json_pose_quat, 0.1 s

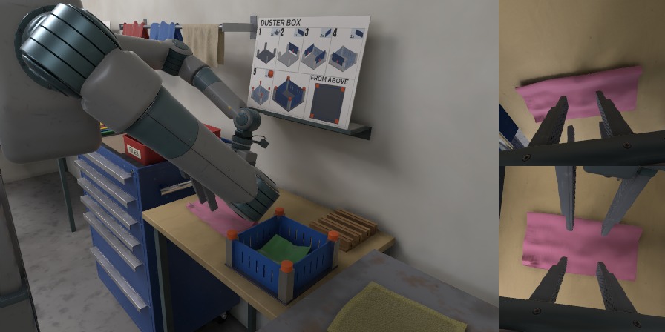R 453 75 910, 29 1 -96, 4 -100 0, 54. L 530 77 909, -29 -1 -96, 4 -100 0, 52. Base. Camera -32 -847 1428, 54 77 -36, 82 -57 1
{"right": {"position": [0.453, 0.075, 0.910], "rotation": [0.002, -0.989, -0.022, -0.146], "gripper": 0.054}, "left": {"position": [0.530, 0.077, 0.909], "rotation": [0.004, 0.989, 0.021, -0.149], "gripper": 0.052}, "base": [0.000, 0.000, 0.000]}

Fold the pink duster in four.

{"right": {"position": [0.453, 0.074, 0.892]}, "left": {"position": [0.531, 0.078, 0.890], "rotation": [0.004, 0.989, 0.021, -0.148]}}
